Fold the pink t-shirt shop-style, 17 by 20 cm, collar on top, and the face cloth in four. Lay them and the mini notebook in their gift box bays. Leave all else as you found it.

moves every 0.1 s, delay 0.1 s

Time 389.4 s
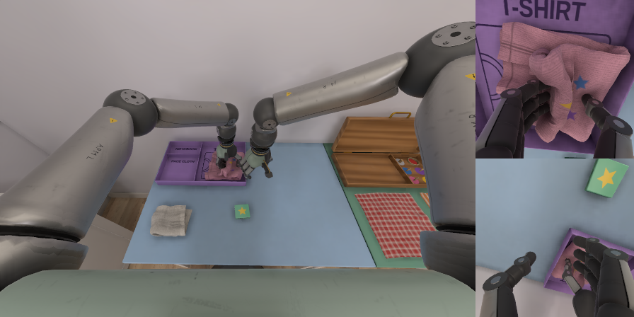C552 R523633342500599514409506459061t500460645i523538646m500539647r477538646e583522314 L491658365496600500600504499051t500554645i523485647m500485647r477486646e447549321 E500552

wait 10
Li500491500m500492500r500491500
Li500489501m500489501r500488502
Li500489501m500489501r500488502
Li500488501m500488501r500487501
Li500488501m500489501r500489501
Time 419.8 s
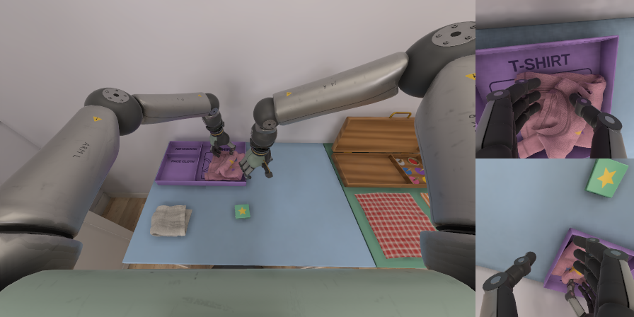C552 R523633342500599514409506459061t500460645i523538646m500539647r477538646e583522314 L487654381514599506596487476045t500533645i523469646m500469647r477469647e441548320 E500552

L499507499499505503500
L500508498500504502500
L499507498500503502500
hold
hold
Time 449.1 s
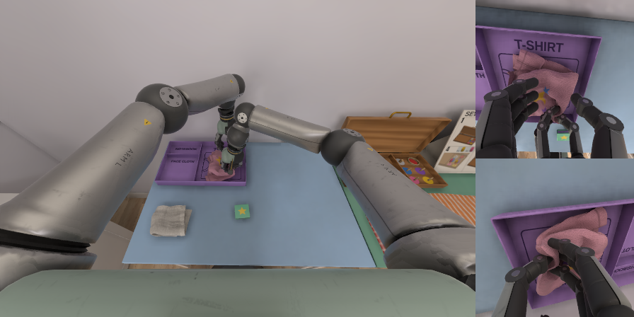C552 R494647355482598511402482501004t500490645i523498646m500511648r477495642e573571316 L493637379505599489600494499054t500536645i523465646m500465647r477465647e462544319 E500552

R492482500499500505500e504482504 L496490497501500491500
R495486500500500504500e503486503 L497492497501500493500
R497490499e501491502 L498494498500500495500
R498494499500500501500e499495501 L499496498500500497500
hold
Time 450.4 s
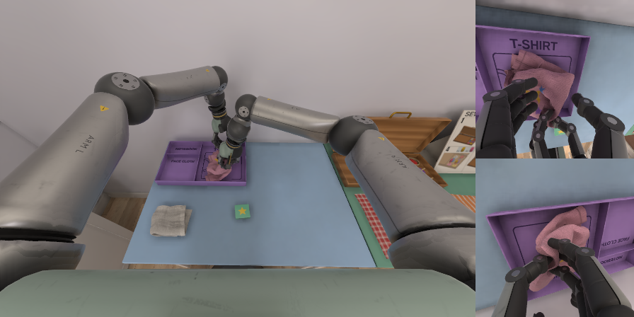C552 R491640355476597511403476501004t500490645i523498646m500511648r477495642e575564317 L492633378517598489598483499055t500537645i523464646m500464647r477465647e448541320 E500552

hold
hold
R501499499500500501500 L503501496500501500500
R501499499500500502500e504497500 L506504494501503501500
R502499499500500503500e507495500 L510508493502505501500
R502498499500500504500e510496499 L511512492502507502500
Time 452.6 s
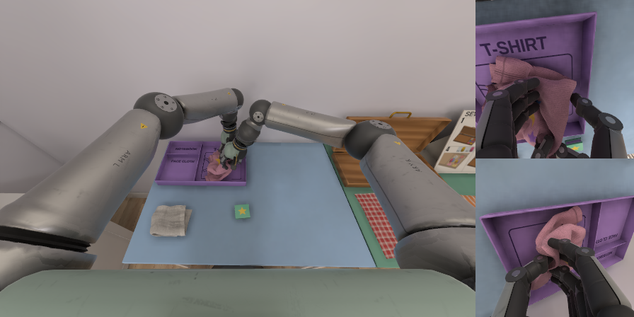C552 R492641355463592511407463501004t500491645i523498646m500512648r477495642e585566315 L498650375505599489598493480048t500534645i523468647m500468647r477468647e462550319 E500552

R499498499500500503500 L501503499499502505500t500495500i500505500m500505500r500505500
L501501498t500495500i500505500m500505500r500505500
R500499499 Lt500495500i500505500m500505500r500505500
Lt500495500i500505500m500505500r500505500
R499500499500500500500 Lt500495500i500505500m500505500r500505500
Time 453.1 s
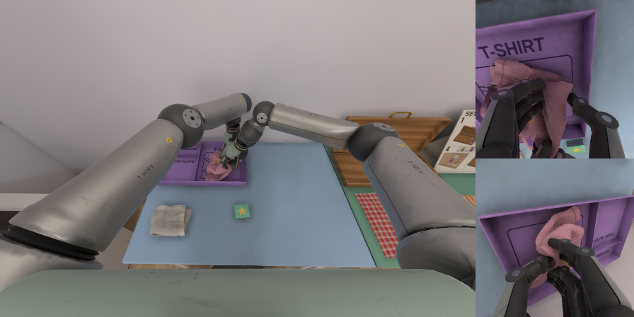C552 R492641355460591511409459501004t500491645i523498646m500512648r477495642e587567314 L499651376500599488598497478033t500527645i523476647m500476647r477476647e473555315 E500552

Lt500495500i500505500m500505500r500505500
R500499499 Lt500495500i500505500m500505500r500505500
Lt500495500i500505500m500505500r500505500
Lt500495500i500505500m500505500r500505500
Lt500495500i500505500m500505500r500505500
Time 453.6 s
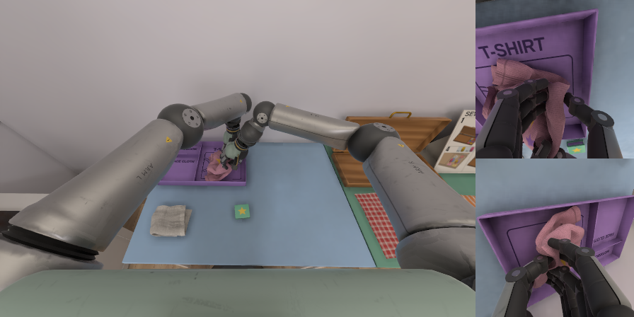C552 R492641355460591511409459501004t500491645i523498646m500512649r477495642e587567314 L499651376500599488598497478020t500520645i523483647m500482647r477482647e473555315 E500552

Lt500495500i500505500m500505500r500505500
Lt500495500i500505500m500505500r500506500
Lt500495500i500505500m500506500r500506500
Lt500495500i500505500m500506500r500506500
Lt500494500i500505500m500506500r500506500
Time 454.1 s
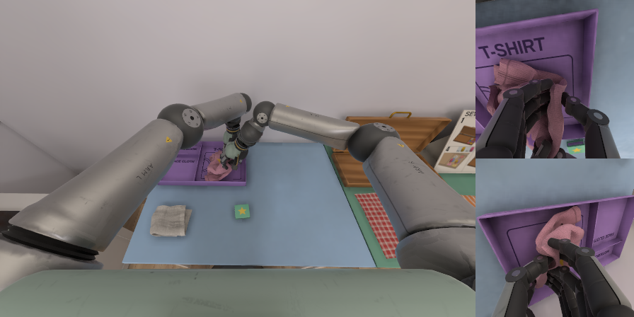C552 R492641355460591511409459501004t500491645i523498646m500512649r477495642e587567314 L499651376500599488598497478009t500515645i523489647m500488647r477490647e473555315 E500552

Lt500494500i500505500m500507499r500506500
Lt500493499i500505500m500508499r500507499
Lt500498499i500506500m500509498r500507499
Li500506499m500504498r500507499
Lt500496498i500504499m500506498r500504499
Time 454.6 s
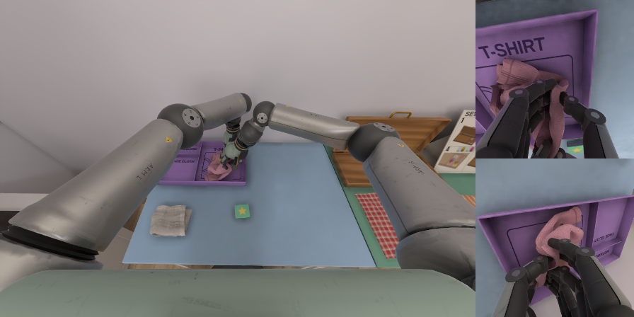C552 R492641355460591511409459501004t500491645i523498646m500512649r477495642e587567314 L499651376500599488598497478007t500515647i523495647m500490649r477495648e473555315 E500552

Lt500485494i500505497m500510496r500506497
Lt500476489i500509495m500515494r500510494
Lt500469483i500513493m500519491r500514492
L498499497t500471484i500511494
hold
L498498497
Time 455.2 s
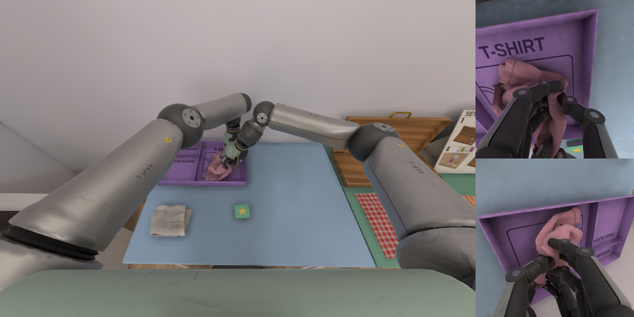C552 R492641355460591511409459501004t500491645i523498646m500512648r477495642e587567314 L499651376500599488598497478004t500510645i523505642m500488649r477498646e472554316 E500552

Li500503499
Li500502499
hold
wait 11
R499499499500500499500 L495495498500497498500
R499498499500500498500 L491490500500495496500
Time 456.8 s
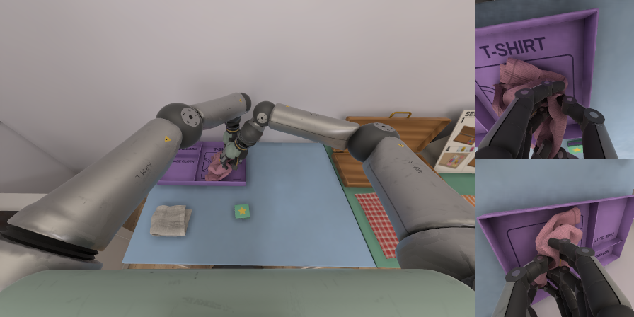C552 R492641355460591511408460501004t500491645i523498646m500512648r477495642e586567314 L498651376501599488598497479004t500510645i523506641m500488649r477498646e471554316 E500552

R497497499500500496500 L486484502500493495500
R496496499500500495500 L484480502500491493500
R495494499500500494500 L482475501500489492500
R494491498500500494500 L481472500500489492500
R491486498500500495500 L481470500499493493500
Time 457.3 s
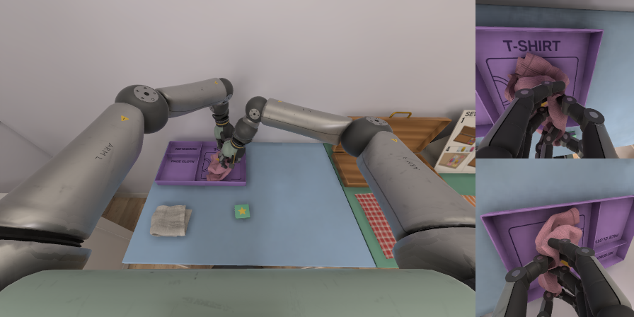C552 R491639355467594510406467501004t500491645i523498646m500512648r477495642e582564316 L492641378513599489599486494004t500509645i523506641m500487649r477499646e454547320 E500552

R489480499500500496500 L482470499499497495500
R485473498500500497500e477473507 L483469498500499496500
R481467498500500497500e475459506 L482468498500500497500
R479465498500500497500e471455504 L480468498499500497500e495492497
R477466499500500497500e469458501 L480469498499500497500e488482496
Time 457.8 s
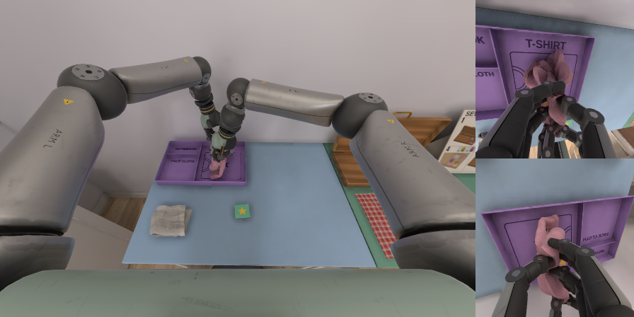C552 R482624355474596511403474501004t500491645i523498646m500512648r477495642e569547320 L481623378522597489597478499004t500509645i523507641m500487649r477498646e435537319 E500552

R478469499e471462498 L479473498e486477494
R478472498e474471496 L478473498e490481494
R478472499e474480496 L478473498e494480494
R477474499e473482495 L477474499
R478477499e474480493 L478477499
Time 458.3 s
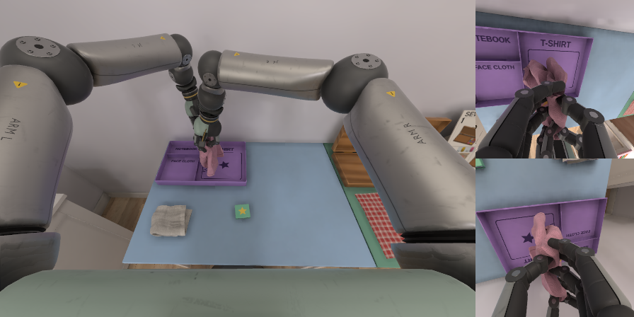C552 R470609355476597511403476501004t500491645i523498646m500512648r477495642e555531318 L469609378524597489597476499004t500509645i523507641m500487649r477498646e427524315 E500552

R480480499500500500500e475484493 L479480499
R483484499e479490494 L483484498
R487489498 L488488498
R494494498 L494494498500500500500
R500497499
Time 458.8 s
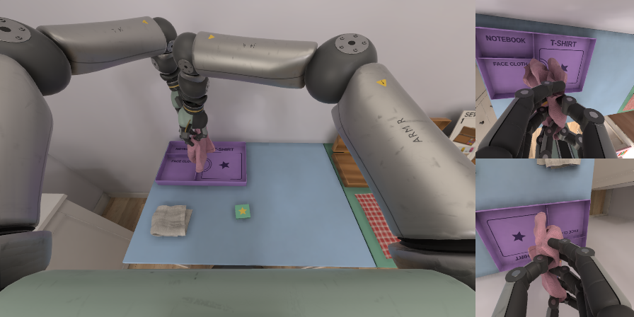C552 R462603355476597510403476501004t500491645i523498646m500512648r477495642e546525315 L461602378524596489597476499004t500509645i523507641m500487649r477498646e425520313 E500552

hold
hold
hold
hold
L502499499
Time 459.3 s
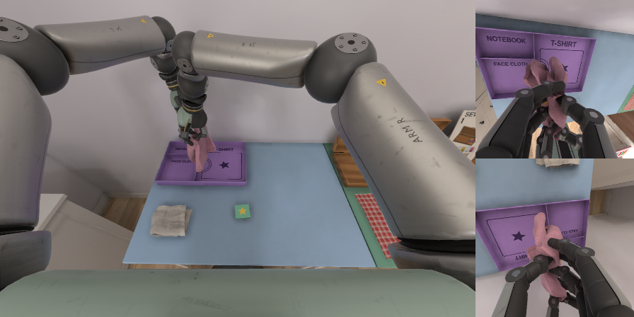C552 R462602356476597511403476501004t500491645i523498646m500512648r477495642e546525315 L461602378524596489597476499004t500509645i523507641m500487649r477498646e424520313 E500552

R502499498
hold
R502499499
hold
hold
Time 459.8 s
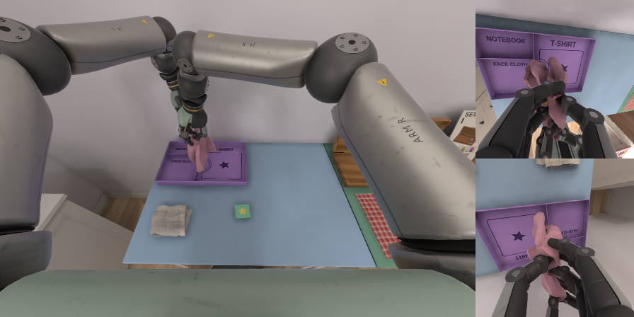C552 R462602356476597511403476501004t500491645i523498646m500512648r477495642e546525315 L462602378524596489597476499004t500509645i523507641m500487649r477498646e424520313 E500552

hold
hold
hold
hold
hold
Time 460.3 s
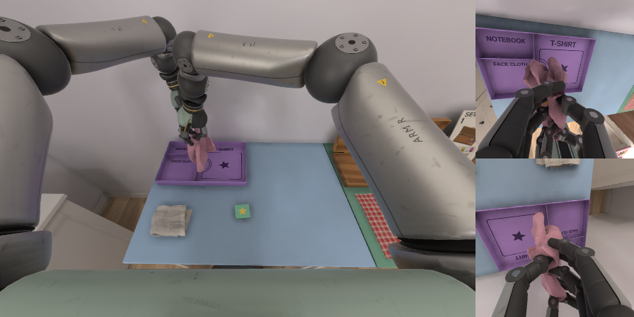C552 R462602356476597511403476501004t500491645i523498646m500512648r477495642e546525315 L462602379524596489597476499004t500509645i523507641m500488649r477498646e424520313 E500552

hold
hold
hold
hold
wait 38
R495499498500500501500 L494499498
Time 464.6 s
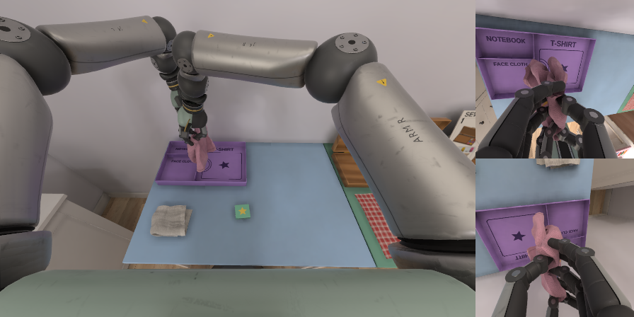C552 R462602356476597511403476501004t500491645i523498646m500512648r477495642e546525315 L462602379524596489597476499004t500509645i523507641m500488649r477498646e424520313 E500552

R487500498 L487499499500500501500
R480501498500500502500 L480500499500500502500e503495499
R476501498500500503500 L476501499500500503500
R475502497500500504500 L475501499500500504500
R476503498500500504500 L476502499500500504500
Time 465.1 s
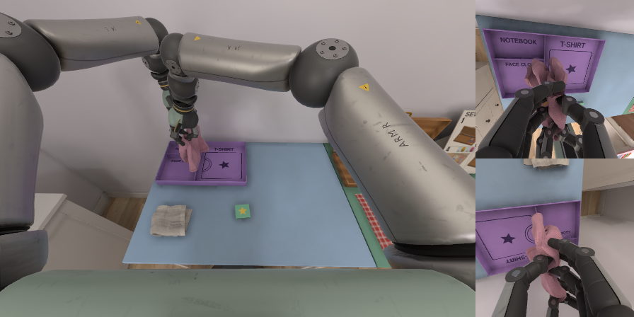C552 R451603355472595510404472501004t500491645i523498646m500512648r477495642e538527313 L451603379520597489598480499004t500509645i523507641m500488649r477498646e423517312 E500552

R480505498500500504500 L479504499500500504500
R484509498500500503500 L482508499500500503500
R486517498500500503500 L487516499500500503500
R490524498 L491523498
R500524498 L500523498
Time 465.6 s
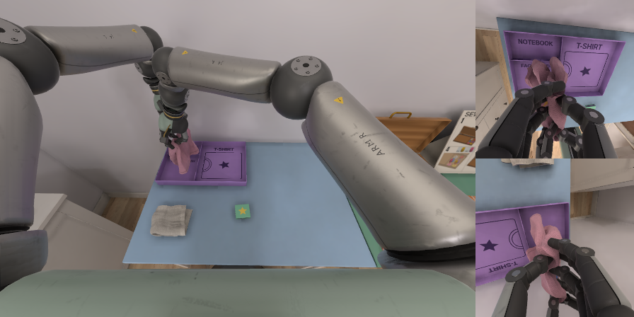C552 R442610355467594510406467501004t500491645i523498646m500512648r477495642e531533312 L441610379515598489599485498004t500509645i523507641m500488649r477498646e421521312 E500552

R511520498501501501500 L510519499500499501500
R522515498 L520515499
R529514498500500501500e529506510 L528512498500500501500
R530512498500500501500 L530511498
R527511498500500502500 L528510498500500501500
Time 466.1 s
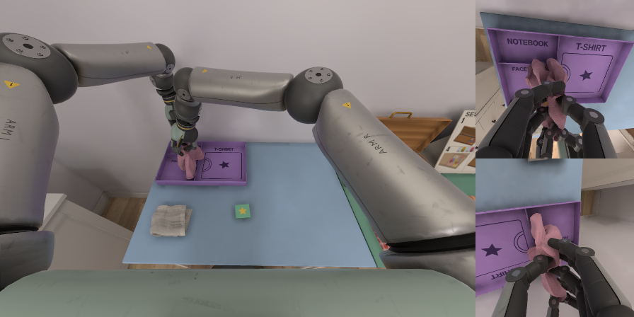C552 R452619355466593511406466501004t500491645i523498646m500512648r477495642e544537317 L451619379513598489599486499004t500509645i523507641m500487649r477498646e424525315 E500552

R526511498 L526510498500500502500
R526512498499500502500 L526510498500500502500
R526511498 L526510498
R527511498500500502500 L526510498501500502500
R527511498 L526510498
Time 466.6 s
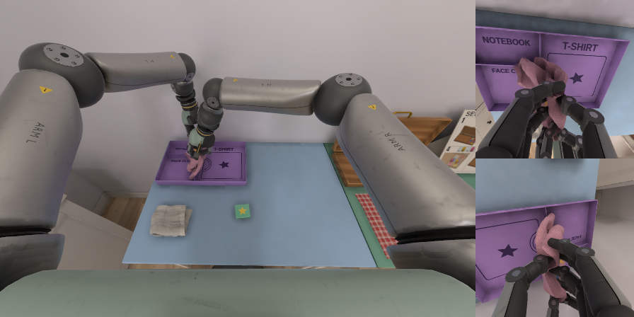C552 R465625355463592511407462501004t500491645i523498646m500512648r477495642e560542320 L465625379510599489599490499004t500509645i523507641m500487649r477498646e433529317 E500552

R526511499500500502500 L526510498500500502500
R524511498 L523511498
R521510498500500501500e519505499 L521509498500500501500
R517508499500500501500e516503500 L516506499
R512506499 L512505498500500501500
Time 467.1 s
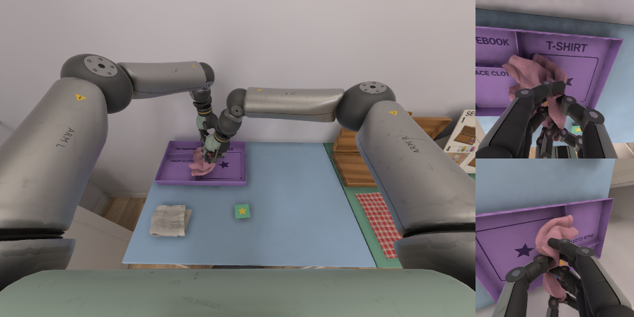C552 R476631355460591511408460501004t500491645i523498646m500512648r477495642e571545319 L476631378508599489600492498004t500509645i523507641m500487649r477498646e441533319 E500552

R506503498
L502500498
hold
hold
hold
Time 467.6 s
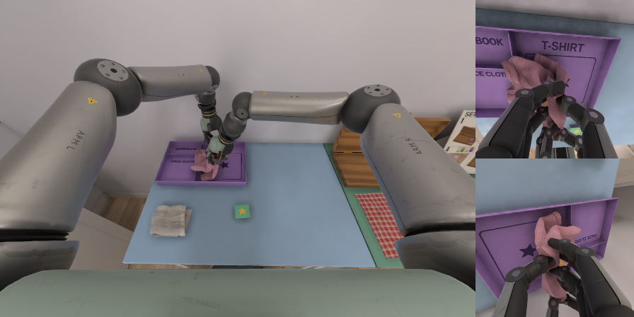C552 R478633355460591511408460501004t500491645i523498646m500512648r477495642e574547319 L478632379507599489600493498004t500509645i523507641m500487649r477498646e445535319 E500552

hold
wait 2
R504501499 L503501498
R508504499 L507504498
R512507498 L511507498
R514509498 L514508498
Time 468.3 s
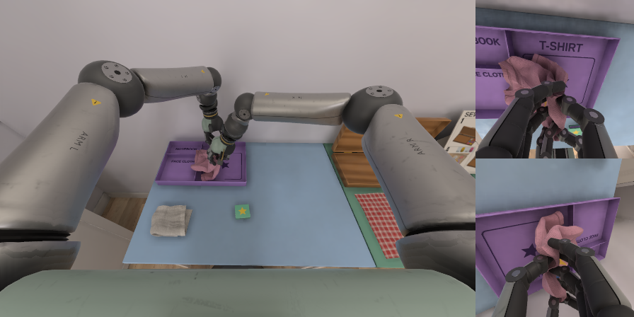C552 R481634355460591511408460501004t500491645i523498646m500512648r477495642e577548319 L481634379507599489600493498004t500509645i523507641m500487649r477498646e447536320 E500552

R516511499 L516510498
R517512498 L516511499
R518513498 L517512498
R517513499 L517512498
R517513499500500499500 L516512498500499498500
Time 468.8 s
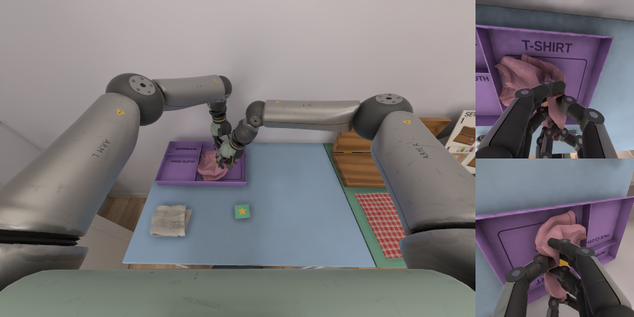C552 R490641355460591511408460501004t500491645i523498646m500512648r477495642e584551317 L490641378507599489600493498004t500509645i523507641m500487649r477498646e456542319 E500552

R516513498500500498500 L516512498500499497500
R516513498500500497500 L515513498500500496500
R515514498500500496500e502501499 L515513498500500496500
R514513499500501496500 L514512498500500496500
R512511499500500497500 L512510498500500497500
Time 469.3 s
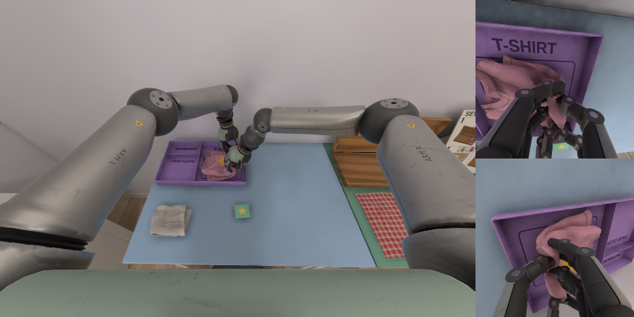C552 R499648355465593511406465501004t500491645i523498646m500512648r477495642e587552316 L498648378513599489599487499004t500509645i523507641m500487649r477498646e461549319 E500552

R510508499500500497500 L509508498500500498500e513514497
R508507498 L507506498500500498500e511512497
R504503498 L503502498e507507498
Le504505499
hold
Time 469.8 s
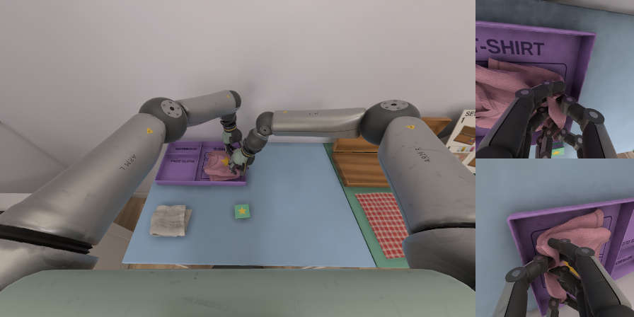C552 R502651354467594511406467501004t500491645i523498646m500512648r477495642e587553316 L502651378515598489599485499004t500509645i523507641m500487649r477498646e463553318 E500552

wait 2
Ri500489494m500480491 Lt500476486
Rt500516490i500497497m500488494r500504501 Lt500484491i500494502m500514494r500504497
Rt500498497i500513500m500501497r500517503 Lt500502498i500483504m500500497r500489500
Rt500485499i500519500m500511498r500527504 Lt500515500i500477505m500490498r500482500
R500499499t500482501i500518501m500512499r500525504 Lt500518500i500472504m500489498r500483500
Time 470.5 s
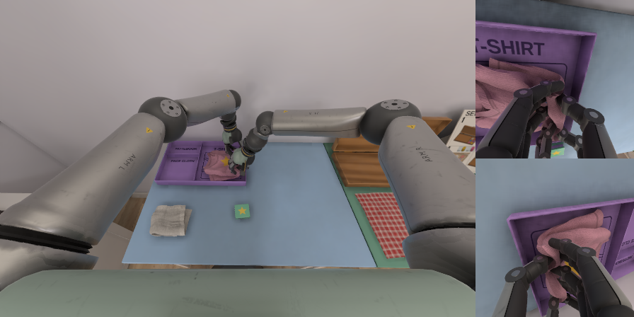C552 R502651354467594511406467501005t500491644i523501645m500513648r477500643e588553316 L502651379515598489599485499005t500509644i523502642m500487649r477495646e463552318 E500552

Rt500482501i500521501m500513500r500522502 L500499497t500518500i500475502m500489498r500482500
Rt500491501i500512501m500506500r500509500 Lt500509501i500480501m500492499r500491501
Rt500497500i500506500m500501500r500502500 Lt500503501i500493501m500497500
Ri500501500m500499500 Lt500499500i500501500m500501500r500500501
Rt500501500 Li500501500m500500501r500501500
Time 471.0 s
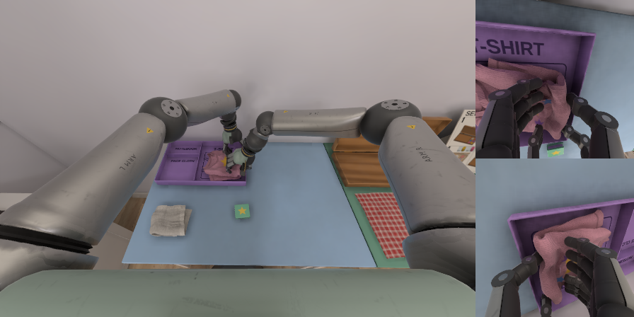C552 R502651354467594510406467501034t500473645i523524646m500525646r477525647e588553316 L502651379515598489599484499035t500527645i523471647m500474646r477475647e463552318 E500552

R500498499 L499498497t500492498i500504499m500503499r500505499
Lt500488497i500505499m500505499r500507498
R500498499 L499498498
L499498498t500494499
R500498499 L500498497t500499500m500502500r500502500
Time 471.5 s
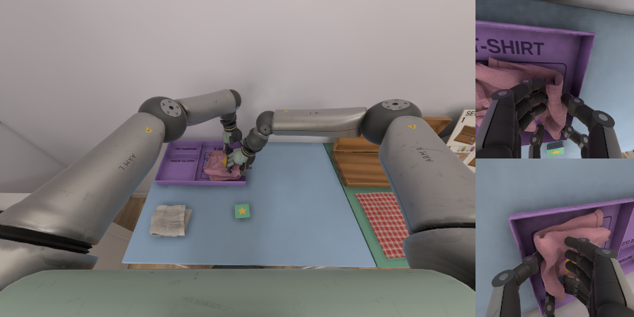C552 R502650354467594511406467501033t500474645i523524646m500524646r477524647e588553316 L502650379515598489599484499020t500517643i523477646m500479646r477481645e464552318 E500552

R500496499 L500495497t500501501
R501493499500500499500 L501493498501500499500t500502502i500500501r500500501
R502490499 L501490498t500503502m500500501
R502488499500500498500 L501488497500500499500
R502486499 L501485497500500498500t500505501i500501501m500499501r500496501
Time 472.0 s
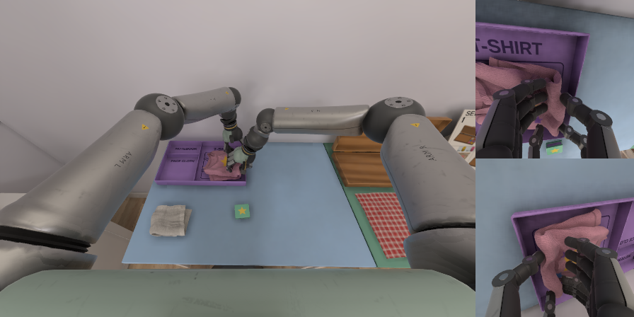C552 R503647354468594511405468501033t500474645i523524646m500524646r477524647e588550316 L503647378516598489599484498021t500518644i523477646m500480646r477482646e462549319 E500552

R500484499500500499500 L500485498t500507500i500499500m500496500r500494500
R499484498500500498500 L498485498500500498500
R499484499 L499484497m500497500
R499485499500500498500 L498485497
R500487499 L500486498500500499500
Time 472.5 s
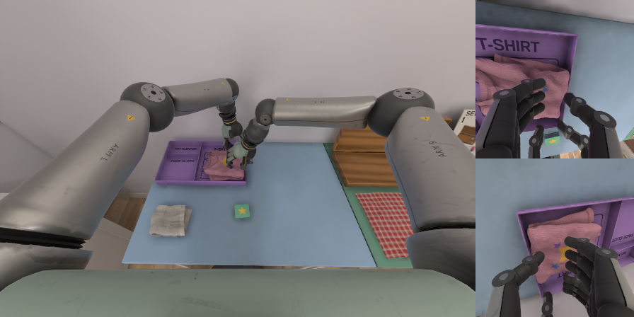C552 R504640355471595511404471501033t500474645i523524646m500524646r477524647e588546316 L503640378519598489598481498030t500524645i523477647m500476646r477477646e458544319 E500552

R500489499 L500489498500500498500
R500492499500500499500e498493501 L499492498
R499495498e497493501
R499498499e496497501 L499498498
Re499502501
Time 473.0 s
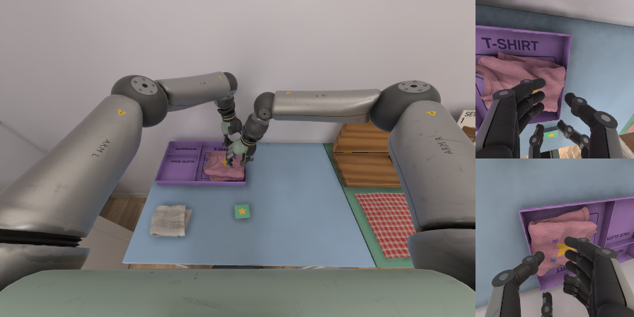C552 R504636354473596511404472501033t500474645i523524646m500524646r477524647e587543316 L503636379521597489598479498032t500525645i523476647m500476646r477476646e456542319 E500552

Le505505500
hold
hold
hold
hold
